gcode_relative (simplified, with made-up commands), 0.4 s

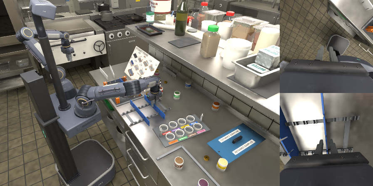R 508 -405 51, 0 0 -100, 97 -25 0, 21. L 260 399 251, 0 0 -100, 30 -96 0, 18. Base. Camera -381 -1156 1009, 57 58 -59, 71 -70 0

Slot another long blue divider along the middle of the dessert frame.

T1 G91 G1 X0.0 Y0.0 Z0.0 A0.1 B0.2 C0.0 S0.0
